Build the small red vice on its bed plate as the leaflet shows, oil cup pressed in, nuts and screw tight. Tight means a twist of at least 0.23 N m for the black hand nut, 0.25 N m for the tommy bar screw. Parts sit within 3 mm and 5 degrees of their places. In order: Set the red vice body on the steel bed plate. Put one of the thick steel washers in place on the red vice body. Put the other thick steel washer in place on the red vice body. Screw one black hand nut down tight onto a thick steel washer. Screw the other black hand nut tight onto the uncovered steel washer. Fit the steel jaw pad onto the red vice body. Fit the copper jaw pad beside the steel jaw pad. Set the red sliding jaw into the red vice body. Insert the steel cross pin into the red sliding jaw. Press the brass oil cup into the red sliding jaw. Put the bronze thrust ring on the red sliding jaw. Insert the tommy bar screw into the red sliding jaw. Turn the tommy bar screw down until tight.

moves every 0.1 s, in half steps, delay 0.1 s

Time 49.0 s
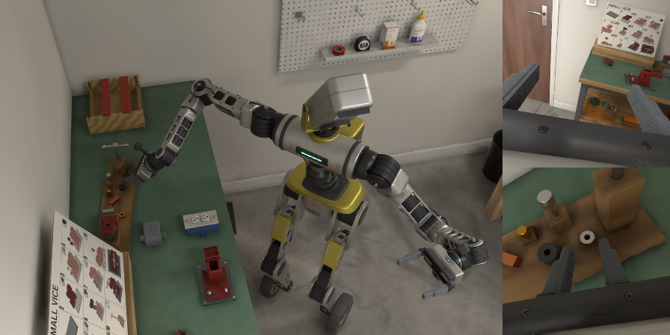C546 R380871600424564513516500599031e455805649 L611815451408507463463504593110e653855529

hold
hold
hold
R493502503
R481506504498502500500
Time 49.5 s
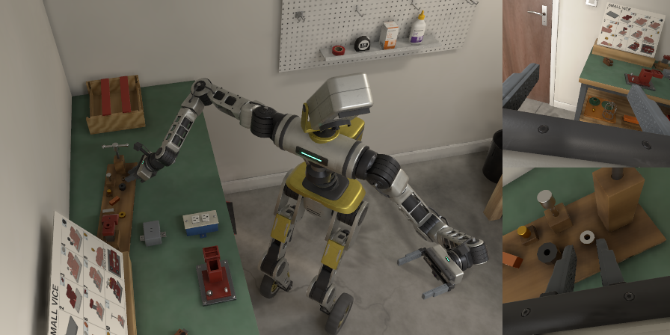C546 R380871600424564513516500599026e455805649 L611815451408507463463504593110e653855529

R474508505e486490487
R476510507
R480510506
R481508502
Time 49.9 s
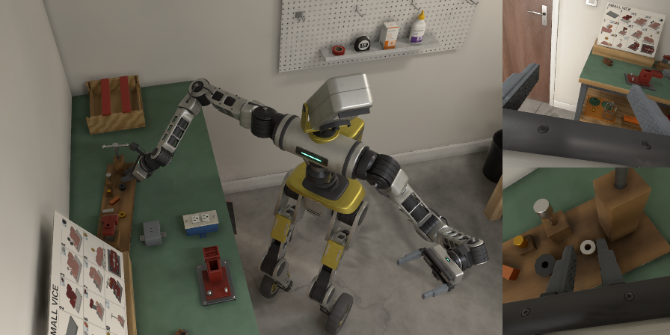C546 R375873602425565513517500598026e452804647 L611815451408507463463504593110e653855528

R487508502
hold
hold
hold
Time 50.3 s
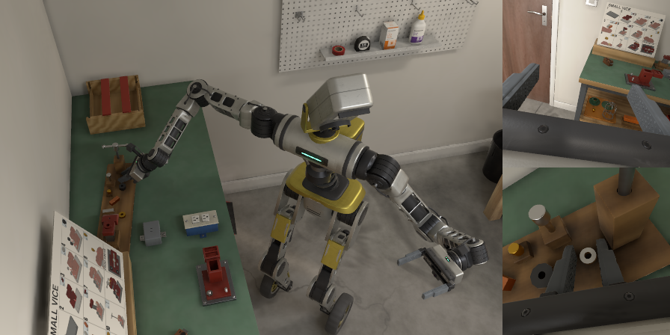C546 R372874602425565513517500598026e451803646 L611815451408507463463504593110e653855528

hold
hold
R500500500500500500474
hold
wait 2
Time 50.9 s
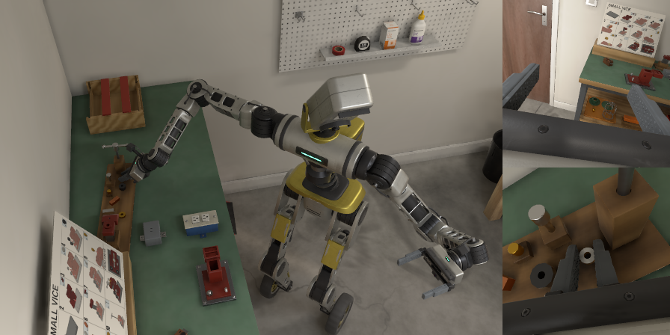C546 R372874602425564513517500598019e452803646 L611815451408507463463504593110e653855528

R500486500
R500462500
R500444500
R500438500
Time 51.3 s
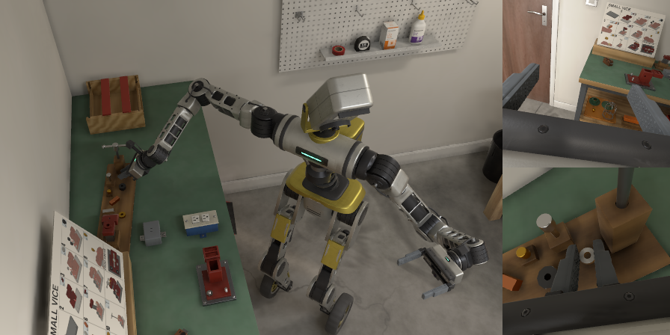C546 R372867602425565513517500598019e454803648 L611815451408507463463504593110e653855528

R500438498
R501440496
R515446478500496500500
R534454452500490500500
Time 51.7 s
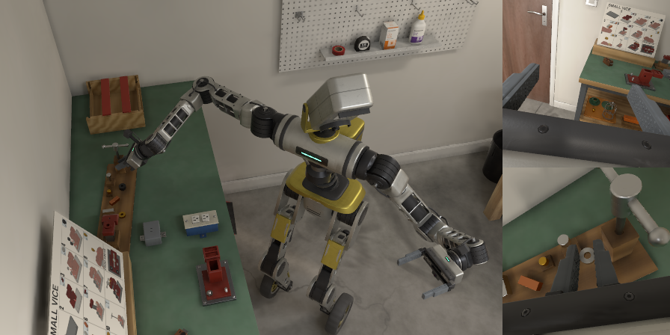C546 R373855601425565513517500599019e456804651 L611815451408507462463504593110e653855528

R551462431500486502500
R559470418500484502500
R564474413502484500500
R567476411500482498500
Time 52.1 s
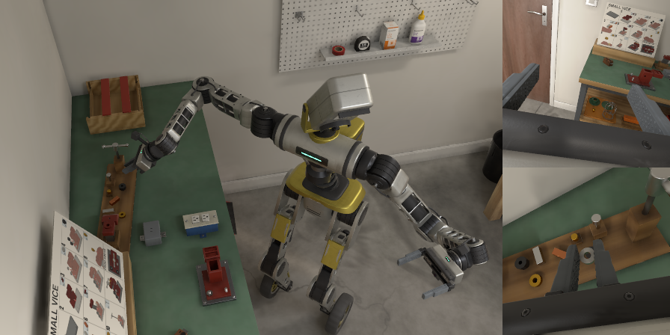C546 R385847586423564504506500600019e455803650 L611815451408507462463504593110e653855528

R566480413500482498500
R568482414500482500500
R569484412500482500500
R570486414500482500500
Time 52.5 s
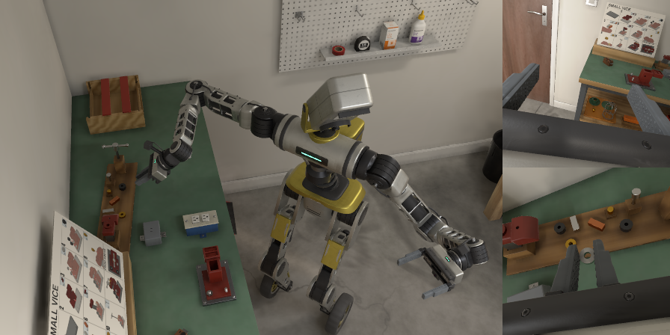C546 R400842566423564494492500600019e449801643 L611815451408507462463504593110e653855528

R572488415500482500500
R572488415500482500500e466482428 Le500500500
R572490415500482498500
R572490415500482500500
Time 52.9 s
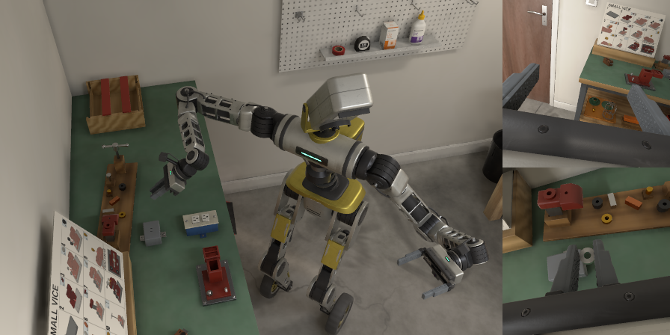C546 R416840548425564484479500598019e442799629 L611815451408507462463504593110e653855528

R574496415500482500500
R576496415500482500500
R578498418500482498500e492482400
R578500418500482498500
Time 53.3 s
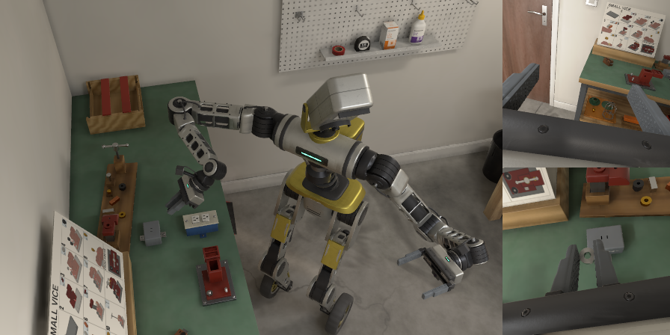C546 R433839529428564474466500594019e437795609 L611815451408507462463504593110e653855528

R578502418500480500500
R577506420500480500500
R579508420498482500500e520496402
R579512420498482500500e528498404
